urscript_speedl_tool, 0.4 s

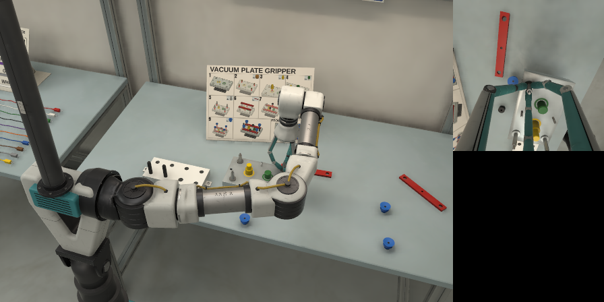R 174 1142 1133, -2 100 -1, -56 -2 -83, 7, tips 0 -9 199, 10 6 199, -7 4 199. Base. Camera 1246, -2 68 73, 100 2 0

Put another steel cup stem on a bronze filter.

speedl(in_tool([0.000, -0.001, -0.002, 0.00, 0.00, -0.02]), a=5)
rq_move(243)
set_thumb([0.000, -0.022, 0.006])
set_index([0.035, 0.018, 0.014])
set_middle([-0.036, 0.014, 0.012])
set_base([0.000, 0.000, 0.000])
